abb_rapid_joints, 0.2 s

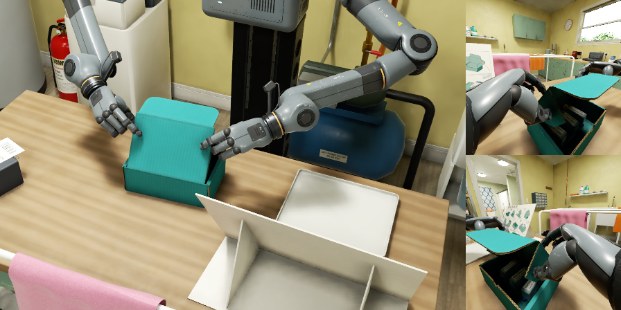R joints 64 76 -96 108 49 18 71, 580 -113 144, -3 74 -67, 88 34 34, 27, tips 17 16 124, 26 75 125, 6 44 74, -13 40 66. L joints 27 66 -50 117 48 -9 59, 568 82 143, 8 -74 -67, -92 21 -34, 16, tips 17 -25 123, 26 -70 124, 6 -44 72, -13 -40 64. Torso joints 653. Base. Camera 1551 480 1001, -73 -26 -64, -36 93 3
T_ROB_R: MoveAbsJ [64.3,76.3,-95.6,108.1,49.3,17.7,70.8], vmax, fine, tool0;
T_ROB_R: g_MoveTo 26.5;
T_ROB_R: Set_thumb [16.8,16.3,124.0];
T_ROB_R: Set_index [26.1,75.0,125.2];
T_ROB_R: Set_middle [5.6,43.7,74.5];
T_ROB_R: Set_ring [-13.1,40.4,66.3];
T_ROB_L: MoveAbsJ [26.5,66.1,-50.5,116.7,48.1,-8.7,58.5], vmax, fine, tool0;
T_ROB_L: g_MoveTo 15.5;
T_ROB_L: Set_thumb [16.8,-25.0,122.6];
T_ROB_L: Set_index [25.7,-70.1,123.7];
T_ROB_L: Set_middle [5.6,-44.0,72.3];
T_ROB_L: Set_ring [-13.1,-40.1,64.3];
Set_torso [652.6];
Set_base [0.0,0.0,0.0];

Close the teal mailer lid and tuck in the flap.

T_ROB_R: MoveAbsJ [68.9,76.1,-102.0,107.3,45.2,19.8,76.1], vmax, fine, tool0;
T_ROB_R: g_MoveTo 27.4;
T_ROB_R: Set_thumb [16.8,16.3,123.0];
T_ROB_R: Set_index [26.1,75.0,124.2];
T_ROB_R: Set_middle [5.6,43.8,74.2];
T_ROB_R: Set_ring [-13.4,40.7,66.1];
T_ROB_L: MoveAbsJ [31.5,70.1,-57.0,117.6,53.7,-6.1,57.4], vmax, fine, tool0;
T_ROB_L: g_MoveTo 13.6;
T_ROB_L: Set_thumb [16.8,-24.0,122.6];
T_ROB_L: Set_index [25.7,-69.2,123.8];
T_ROB_L: Set_middle [5.6,-44.0,73.3];
T_ROB_L: Set_ring [-13.2,-40.1,65.3];
Set_base [0.1,0.0,0.0];
